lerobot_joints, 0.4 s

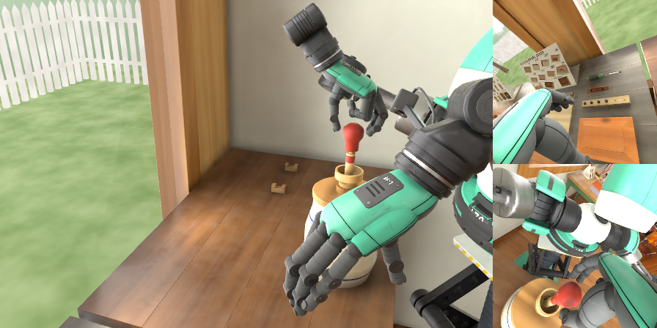R joints 126 44 -77 94 153 -115 -77, 355 -143 350, -1 -1 -100, -90 44 0, 50, tips 15 15 124, 24 79 125, 6 79 125, -10 40 66, -21 39 60. L joints 90 45 -27 100 59 -115 29, 539 280 337, 0 0 -100, -100 0 0, 96, tips 15 12 123, 21 -106 124, 4 -106 125, -12 -107 122, -28 -104 102. Torso joints 175. Base. Camera 710 626 652, -16 -89 -42, -98 18 -1
{"right_j1.pos": 126.2, "right_j2.pos": 43.6, "right_j3.pos": -77.1, "right_j4.pos": 94.1, "right_j5.pos": 153.1, "right_j6.pos": -115.4, "right_j7.pos": -77.2, "right_grip.pos": 52, "right_thumb_x.pos": 15.0, "right_thumb_y.pos": 14.6, "right_thumb_z.pos": 124.2, "right_index_x.pos": 23.5, "right_index_y.pos": 78.9, "right_index_z.pos": 125.4, "right_middle_x.pos": 6.4, "right_middle_y.pos": 79.4, "right_middle_z.pos": 125.2, "right_ring_x.pos": -9.5, "right_ring_y.pos": 40.4, "right_ring_z.pos": 66.1, "right_little_x.pos": -21.0, "right_little_y.pos": 39.2, "right_little_z.pos": 59.5, "left_j1.pos": 90.1, "left_j2.pos": 45.4, "left_j3.pos": -27.3, "left_j4.pos": 99.7, "left_j5.pos": 59.0, "left_j6.pos": -114.8, "left_j7.pos": 28.8, "left_grip.pos": 100, "left_thumb_x.pos": 15.1, "left_thumb_y.pos": 12.0, "left_thumb_z.pos": 123.1, "left_index_x.pos": 21.1, "left_index_y.pos": -105.7, "left_index_z.pos": 124.2, "left_middle_x.pos": 4.0, "left_middle_y.pos": -106.2, "left_middle_z.pos": 125.3, "left_ring_x.pos": -12.5, "left_ring_y.pos": -106.9, "left_ring_z.pos": 121.5, "left_little_x.pos": -28.1, "left_little_y.pos": -104.4, "left_little_z.pos": 102.2, "t1.pos": 175.0, "forward.pos": 0.0, "left.pos": 0.0, "turn_left.pos": 0.0}

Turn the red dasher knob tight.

{"right_j1.pos": 126.3, "right_j2.pos": 43.7, "right_j3.pos": -77.1, "right_j4.pos": 94.2, "right_j5.pos": 153.2, "right_j6.pos": -115.1, "right_j7.pos": -76.7, "right_grip.pos": 36, "right_thumb_x.pos": 15.1, "right_thumb_y.pos": 21.9, "right_thumb_z.pos": 124.2, "right_index_x.pos": 23.5, "right_index_y.pos": 74.4, "right_index_z.pos": 125.4, "right_middle_x.pos": 6.4, "right_middle_y.pos": 75.9, "right_middle_z.pos": 125.2, "right_ring_x.pos": -9.6, "right_ring_y.pos": 40.2, "right_ring_z.pos": 65.7, "right_little_x.pos": -21.7, "right_little_y.pos": 39.3, "right_little_z.pos": 59.1, "left_j1.pos": 90.1, "left_j2.pos": 45.4, "left_j3.pos": -27.3, "left_j4.pos": 99.7, "left_j5.pos": 59.0, "left_j6.pos": -114.8, "left_j7.pos": 28.8, "left_grip.pos": 100, "left_thumb_x.pos": 15.1, "left_thumb_y.pos": 12.0, "left_thumb_z.pos": 123.1, "left_index_x.pos": 21.1, "left_index_y.pos": -105.7, "left_index_z.pos": 124.2, "left_middle_x.pos": 4.0, "left_middle_y.pos": -106.2, "left_middle_z.pos": 125.3, "left_ring_x.pos": -12.5, "left_ring_y.pos": -106.9, "left_ring_z.pos": 121.5, "left_little_x.pos": -28.1, "left_little_y.pos": -104.4, "left_little_z.pos": 102.2, "t1.pos": 175.0, "forward.pos": 0.1, "left.pos": 0.2, "turn_left.pos": 0.0}
